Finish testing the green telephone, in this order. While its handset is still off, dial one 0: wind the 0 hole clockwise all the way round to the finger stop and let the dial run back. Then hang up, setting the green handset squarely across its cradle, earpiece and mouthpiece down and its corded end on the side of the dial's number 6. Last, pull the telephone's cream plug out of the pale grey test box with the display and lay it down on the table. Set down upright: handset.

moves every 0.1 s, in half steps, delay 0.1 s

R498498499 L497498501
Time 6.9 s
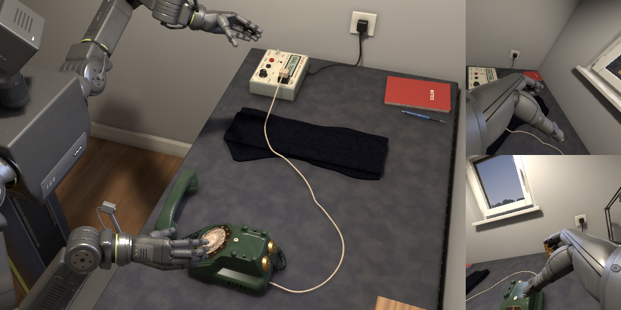C544 R468712407567546558573470439081t513490603i518589604m503590605r489590602l476588586e369749374 L503669523569536437439483423081t513510603i518411604m503411605r489410602l476412586e420669594

Rt506503501i500503499m500501500
Rt531522501i501508497m500508499r500503499
R497500501t548548489i503521488m500521494r499511496l498504498
Rt542569472i504526481m500528489r497523487l495508494
Rt509574461i504522481m500525486r496526483l492513488
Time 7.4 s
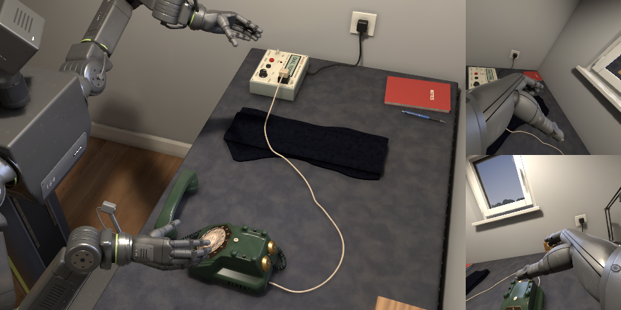C544 R468712407567546558573470439077t543510604i519598600m503599604r489594601l476589585e369749374 L503669523569536437439483423081t513510603i518411604m503411605r489410602l476412586e420669594

Rt488552469i502512488m500518487l492512488
Rt482527485i501504496m501508493l495506494
Rt490508496i499500500m500501499r500503497l498502497
Rt495495505i494480515m500477514r500492507l499499501
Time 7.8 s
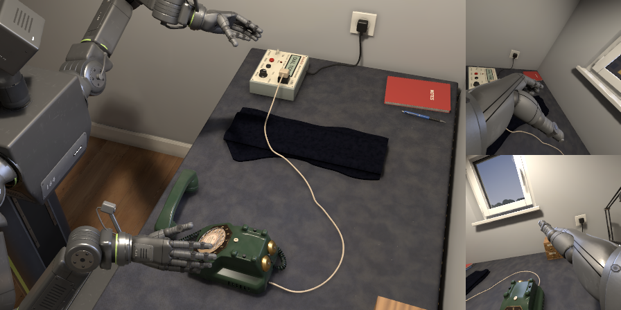C544 R468712407567546558573470439026t552584564i522617585m504627588r485620584l468599576e369749374 L503669523569536437439483423081t513510603i518411604m503411605r489410602l476412586e420669594

Rt493482510i492451523m500438513r502454518l502481510
Rt485471509i494433517m501418483r505422498l509448505
Rt476464500i498447505m502438460r506428464l513438480
Rt477469496i500472498m501473463r504461458l509457463
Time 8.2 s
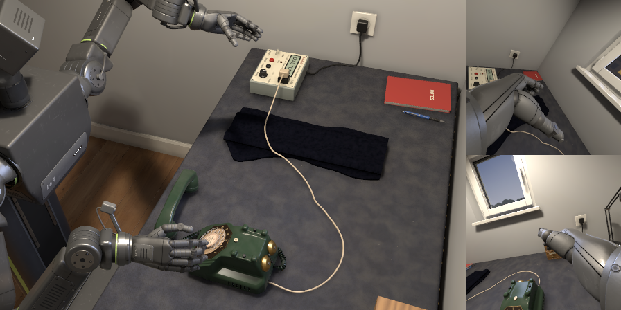C544 R468712407567546558573470439000t539564574i514561608m504549591r490555595l474561587e369749374 L503669523569536437439483423081t513510603i518411604m503411605r489410602l476412586e420669594

Rt484480494i500491498
Rt493492498i500497499m500499495r500499493
Rt496496498i500495499r500500495l501500496
R497504505491496500500t498498499
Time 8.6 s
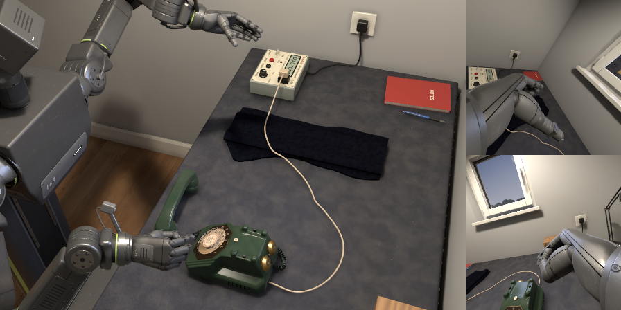C544 R468712407567546558573470439000t520539569i514544605m505537563r492533559l481532551e369749374 L503669523569536437439483423081t513510603i518411604m503411605r489410602l476412586e420669594

R498514517478488499500i501496499
R496522528465480497500i500499500
R496528532458476498500
R495530534458476498500
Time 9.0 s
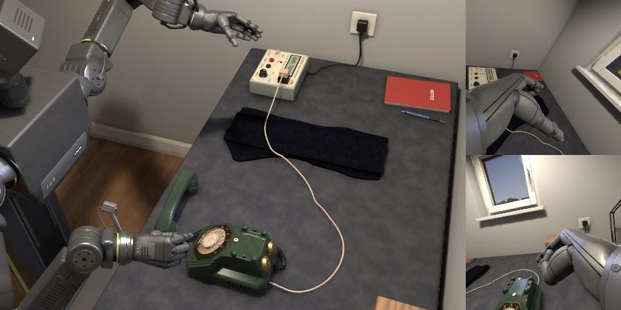C544 R468715409564553556577463448000t518537568i514540605m505536563r492534555l481532550e367747371 L503669523569536437439483423081t513510603i518411604m503411605r489410602l476412586e420669594

R495530534457476499500
R496530537457476499500
R496528537455476498500
R496528537456476497500
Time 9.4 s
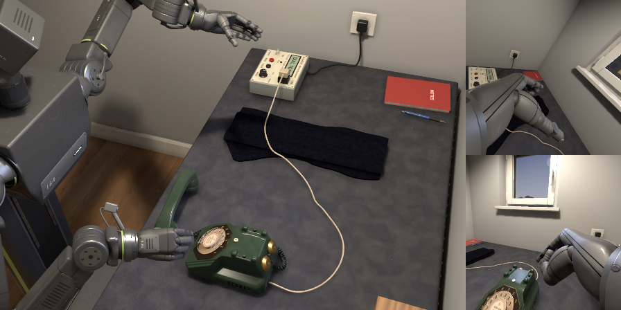C544 R467720415557566550582452470000t518537568i514541605m505536563r492534555l482532550e368743368 L503669523569536437439483423081t513510603i518411604m503411605r489410602l476412586e420669594

R495530534456476497500
R495530534456474497500
R496530537455474498500
R496530537455476498500
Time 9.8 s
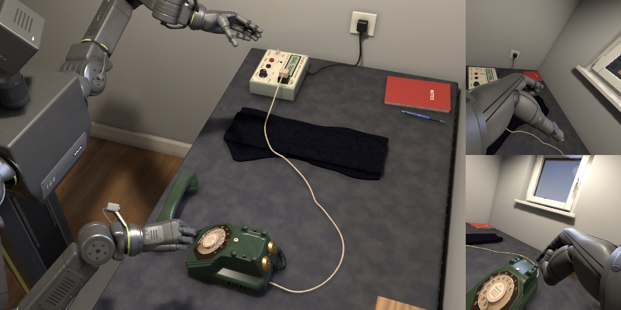C544 R467725420553575541584446491000t518537568i514541605m505536563r492534555l482532550e369740366 L503669523569536437439483423081t513510603i518411604m503411605r489410602l476412586e420669594

R496530537457476499500
R496530537457476499500
R494530536457476499500
R494530536455476498500
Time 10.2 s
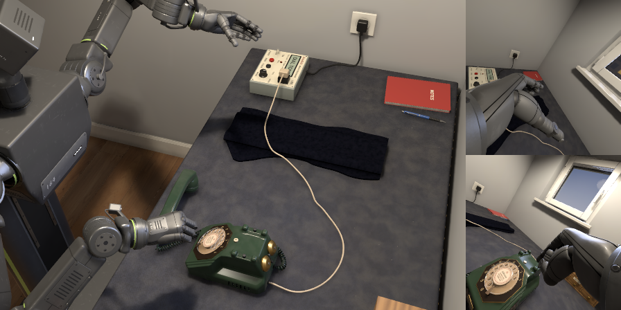C544 R467730425549583528583446516000t518537568i514541605m505536563r492534555l482532550e373737365 L503669523569536437439483423081t513510603i518411604m503411605r489410602l476412586e420669594

R494530536455476498500
R495528534455474498500
R494528531455474498500
R495528529458474498500e535474499
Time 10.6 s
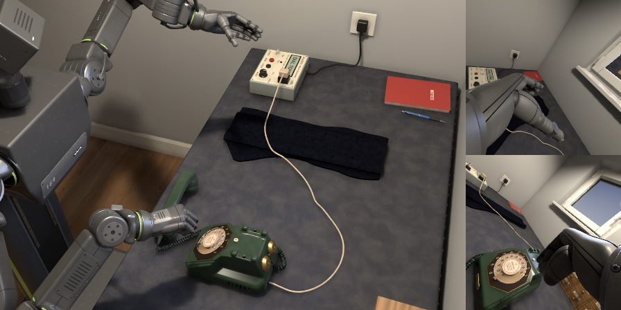C544 R466736431546588511578454542000t518537568i514541605m505536563r492534555l482532550e380735366 L503669523569536437439483423081t513510603i518411604m503411605r489410602l476412586e420669594

R495528529458476498500e539458492
R494538536458476498500e545452493
R494556545455476498500e550458500
R493568546457476499500e552468510
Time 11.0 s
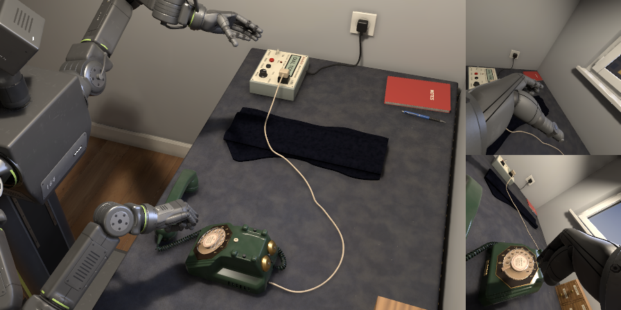C544 R466741435547588498571464560000t518537568i514541605m505536563r492534555l482532550e384730365 L503669523569536437439483423081t513510603i518411604m503411605r489410602l476412586e420669594

R493570542458478498500e550474513
R493554530469482499500e537482511
R495532518480490498500e524488506
Re511494504 L496498498
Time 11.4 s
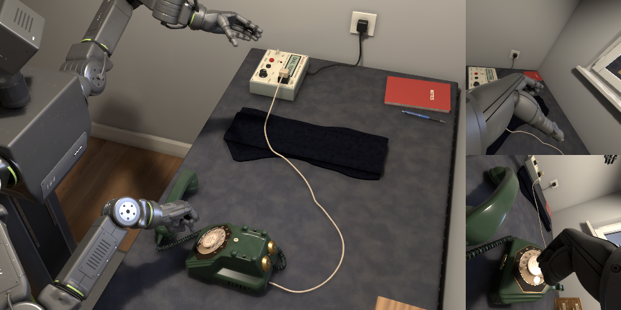C544 R465752442549585482562480576000t518537568i514541605m505536563r492534555l482532550e393725367 L503669524569536437439483423081t513510603i518411604m503411605r489410602l476412586e420669594

R497502501497498501500
hold
hold
hold
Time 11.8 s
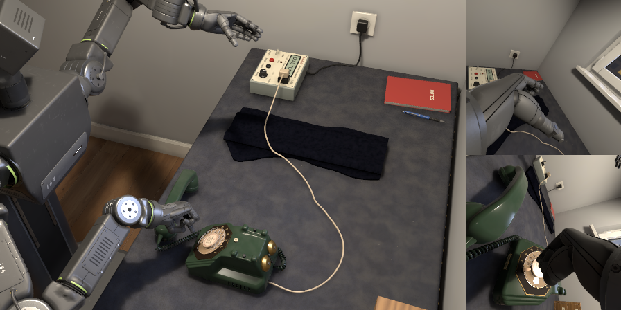C544 R465753443550585481561482577000t518537568i514541605m505536563r492534555l482532550e394725367 L503669523569536437439483423081t513510603i518411604m503411605r489410602l476412586e420669594

hold
hold
hold
R496498500
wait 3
R498502499
R502514496e499498497
